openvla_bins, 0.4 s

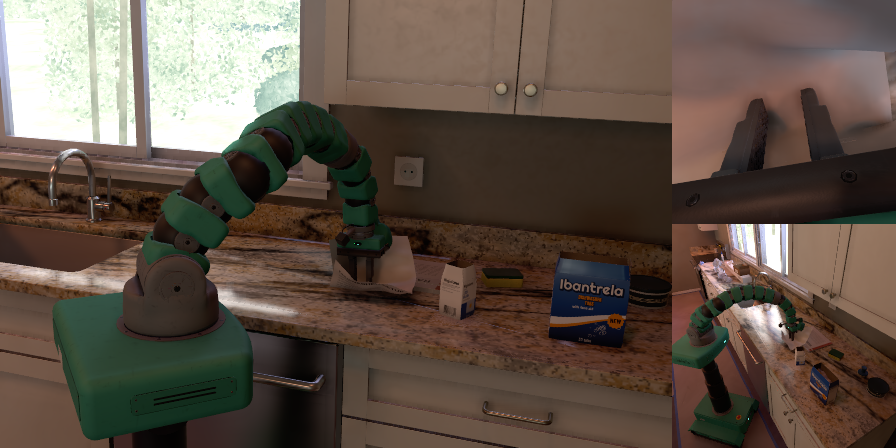R 64 146 1819, 2 97 24, -94 -6 34, 28. Camera 619, 3 -97 -26

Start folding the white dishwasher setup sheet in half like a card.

125 132 118 131 125 136 69
